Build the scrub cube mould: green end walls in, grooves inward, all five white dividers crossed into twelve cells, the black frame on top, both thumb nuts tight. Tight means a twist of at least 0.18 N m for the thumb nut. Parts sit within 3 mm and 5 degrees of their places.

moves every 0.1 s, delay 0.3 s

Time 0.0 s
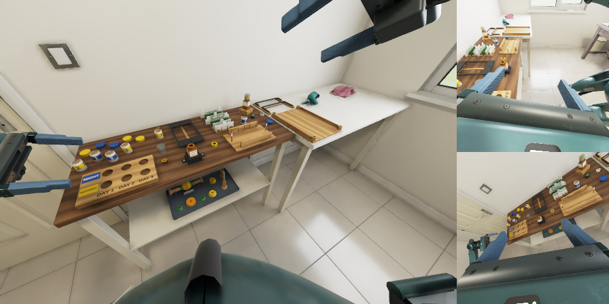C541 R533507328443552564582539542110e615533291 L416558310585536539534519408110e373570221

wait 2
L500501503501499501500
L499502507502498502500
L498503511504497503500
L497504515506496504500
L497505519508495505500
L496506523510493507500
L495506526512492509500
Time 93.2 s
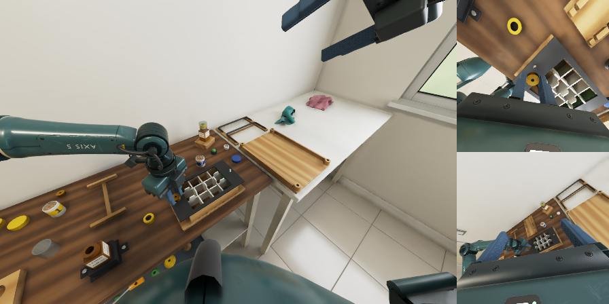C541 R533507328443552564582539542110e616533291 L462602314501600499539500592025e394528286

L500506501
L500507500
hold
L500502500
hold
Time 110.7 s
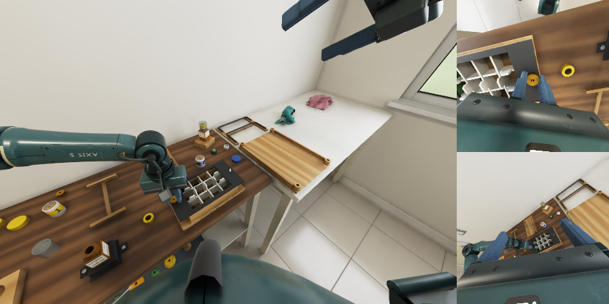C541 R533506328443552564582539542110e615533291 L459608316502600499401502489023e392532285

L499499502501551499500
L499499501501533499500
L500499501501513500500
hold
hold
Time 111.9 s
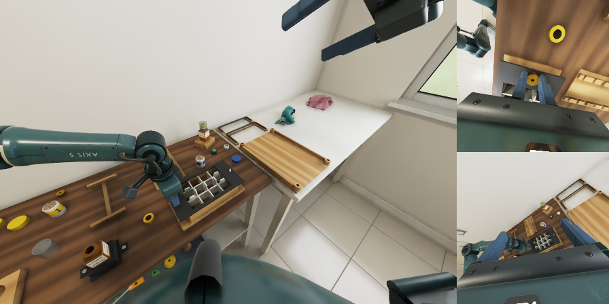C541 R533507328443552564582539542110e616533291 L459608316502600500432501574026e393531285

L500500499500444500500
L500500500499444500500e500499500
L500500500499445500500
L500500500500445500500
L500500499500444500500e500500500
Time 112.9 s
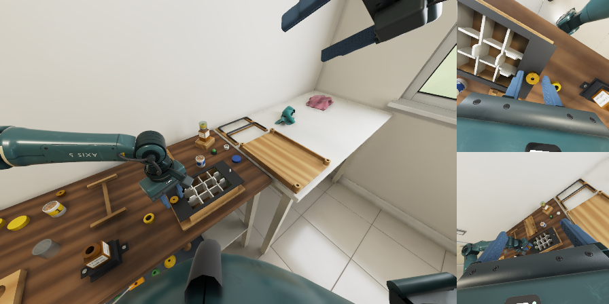C541 R533507328443552564582539542110e616533291 L459608316502600500445501417038e393531285

L500499500499445500500
L500501500499444500500
L500501500500444500500e500498500
L500500500500444500500
L500499500500445500500
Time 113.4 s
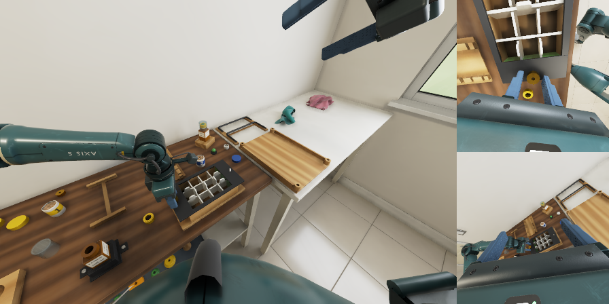C541 R533506328443552564582539542110e615532291 L459607316502600500539499408038e393530285

L500500500500444500500
L500501500500444500500e500499500
L500500500500444500500
L500500500499445500500
L500500500499444500500
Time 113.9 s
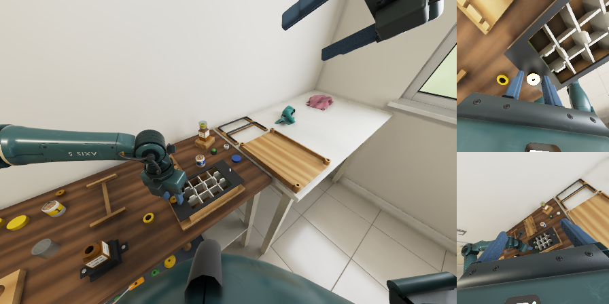C541 R533506328443552564582539542110e615532291 L459607316502600500599498483038e393531285

L499500500500444500500e499498499
L500500500500444500500
L500500500500447500500
L500500500499458500500
L500500500499471500500e500497500
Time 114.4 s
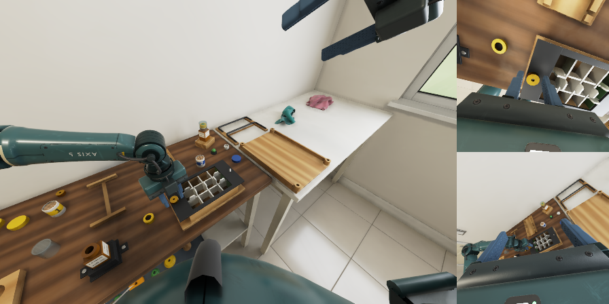C541 R533506328443552564582539542110e616533291 L459608316502600500567498574038e393531285

L500500500500485500500
hold
hold
L500500500500501500462
hold
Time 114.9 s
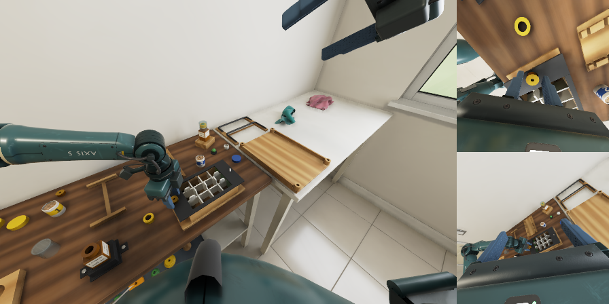C541 R533506328443552564582539542110e615532291 L459607316502600500508500600038e393530285

L500500500500500500500
hold
hold
hold
hold
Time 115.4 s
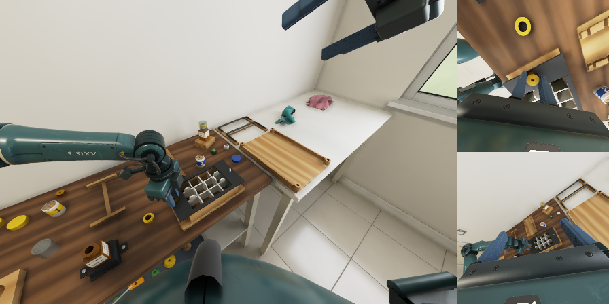C541 R533506328443552564582539542110e615532291 L459607316502600500509500600024e393530285

hold
L500500500500522500500
L500500500500544500500
L500500500500554500500
L500500500500554500500e500498500
L500500500501555500500
L500500500501555500500
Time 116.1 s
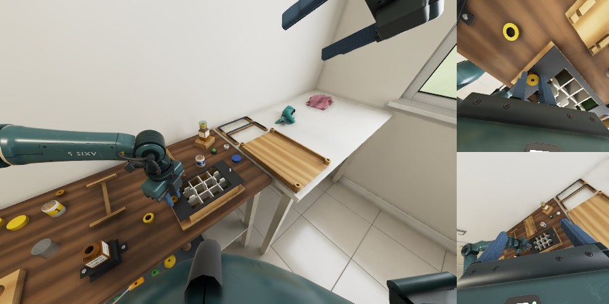C541 R533506328443552564582539542110e615532291 L459607316502600500546499589023e393530285

L500500499501555500500
L499500499500555500500
L499500499500555500500e500498500
L499500499500554500500
L499500499500554500500
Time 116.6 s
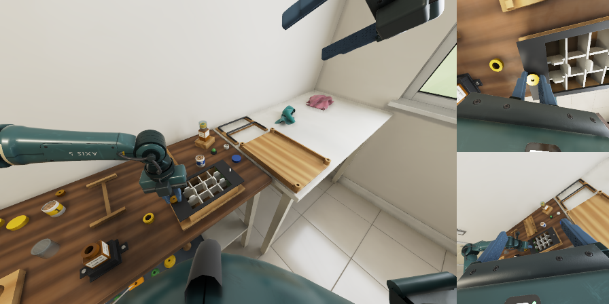C541 R533506328443552564582539542110e615532291 L459607316502600500599498511023e393530285

L498499499500555500500
L498499499500555500500
L498499500500555500500e499498499
L498499500500555500500
L498499500501555500500
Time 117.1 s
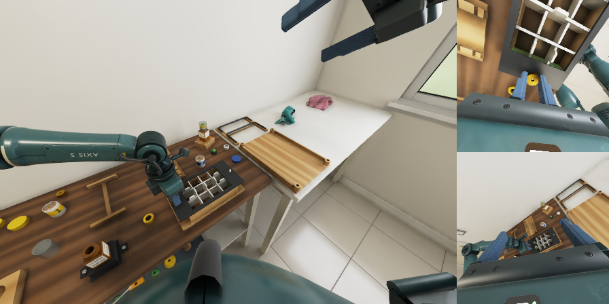C541 R533507328443552564582539542110e615533291 L459608316502600500565499424023e393531286

L498499500501555500500
L498499500501555500500e501498500
L498499501501554500500
L498499501501554500500
L498499501501555500500
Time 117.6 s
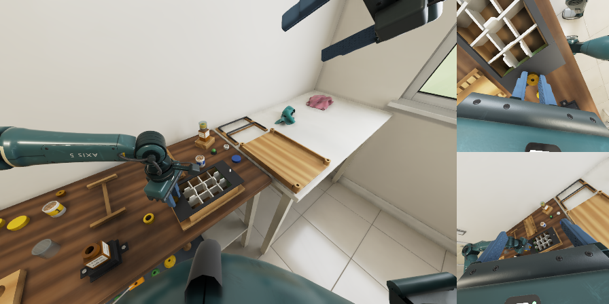C541 R533507328443552564582539542110e615533291 L459608316503600500472500404023e393532285

L498499501501555500500e501498500
L498499502501555500500
L498499502502555500500
L499499502502555499500
L499499502501555500500
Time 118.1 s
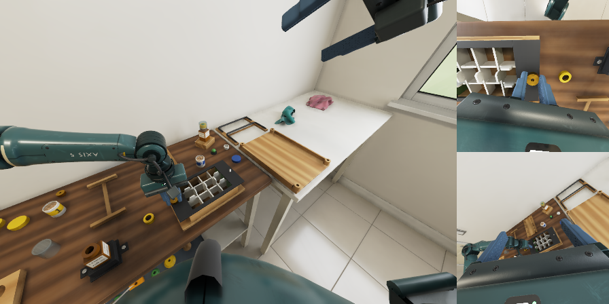C541 R533507328443552564582539542110e616533291 L459608316502600499405502469023e393531286

L499499502501554500500e499497499
L499499502501551500500
L499499502501533500500
L500499501501513500500
hold
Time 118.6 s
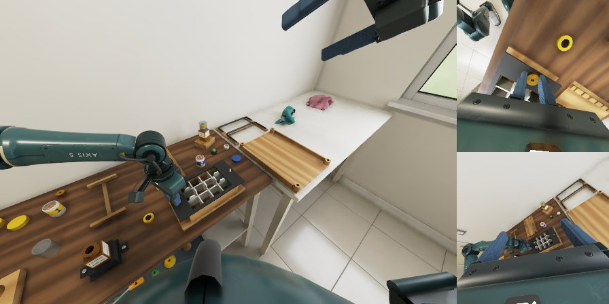C541 R533506328443552564582539542110e615532291 L459608316502600500421502562023e393531285

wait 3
L500498502
hold
hold
L500498502500491500515
L500498502500480500500
L500499500500465500500
L500500499500453500500e500499500
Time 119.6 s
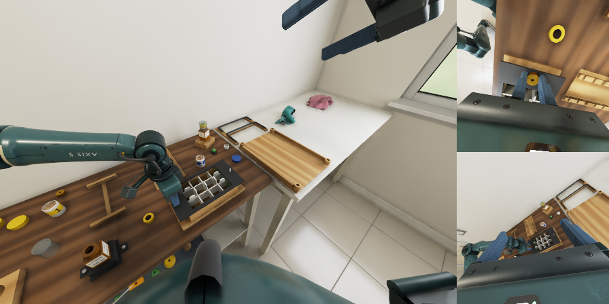C541 R533506328443552564582539542110e615532291 L459608316502600500435501576024e393531285

L500500499500446500500
L500501500500444500500
L500501500500444500500e500500500
L500500500500444500500
L500499500500444500500e501496500
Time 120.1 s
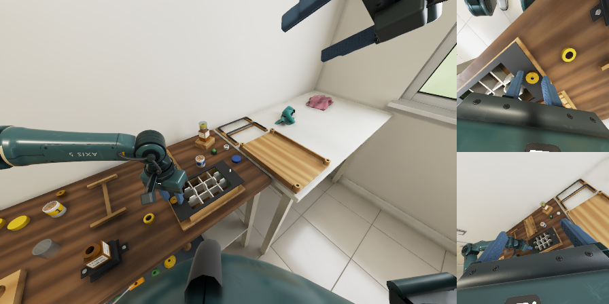C541 R533507328443552564582539542110e616533291 L459608316502600500401502511038e393531285

L500500500499444500500
L500500500499444500500
L500500499500443500500
L500500500500444500500e500499500
L500500500500444500500
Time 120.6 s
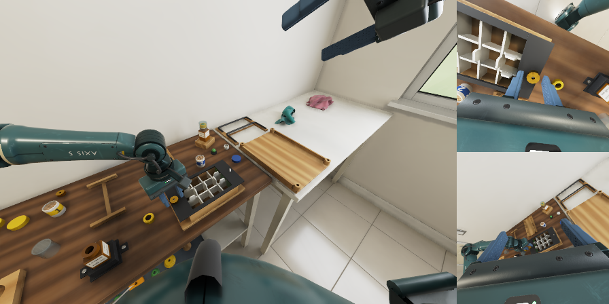C541 R533506328443552564582539542110e615533291 L459607316502600500437501422038e393530285

L500500500500444500500
L500501499500444500500e500499500
L500500500500444500500
L500500501500444500500
L500500500500444500500e499499499
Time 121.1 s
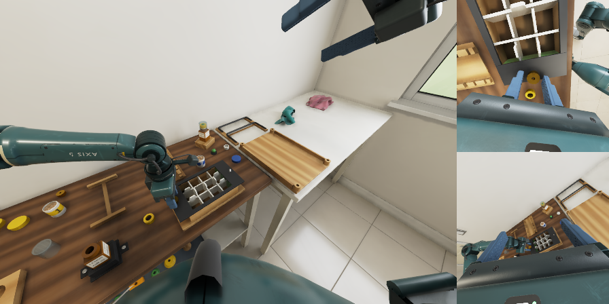C541 R533507328443552564582539542110e616533291 L459608316502600500532500405038e393531285

L500500500500446500500
L500499500500457500500
L500500500499471500500
L500500500500485500500
L500500500500495500500
